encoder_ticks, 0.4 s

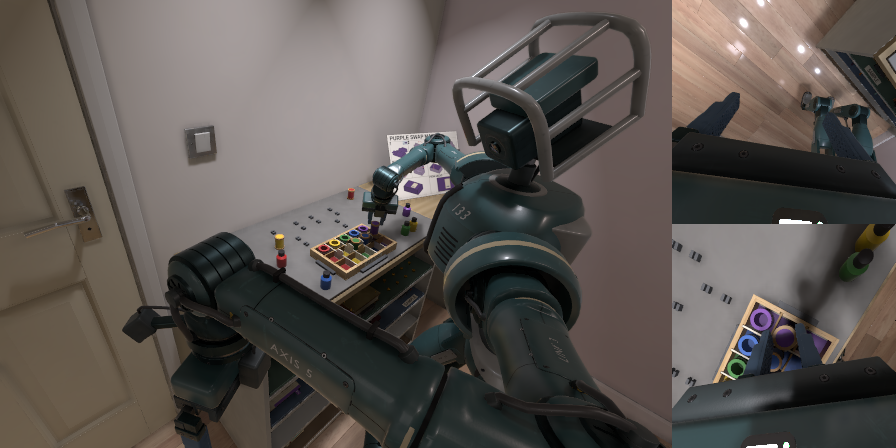R joints 91 72 -101 139 -111 103 -35, 315 -334 101, 8 -40 -92, -98 -20 0, 30. L joints -8 108 17 103 109 -93 17, 375 450 246, 0 0 -100, 0 -100 0, 110. Torso joints 356. Base. Camera 221 643 650, 20 -84 -51, -96 -28 8
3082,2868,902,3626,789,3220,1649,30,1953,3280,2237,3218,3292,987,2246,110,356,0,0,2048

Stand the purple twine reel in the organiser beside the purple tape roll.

3072,2867,896,3622,775,3212,1649,0,1953,3280,2237,3218,3292,987,2246,110,356,0,0,2048
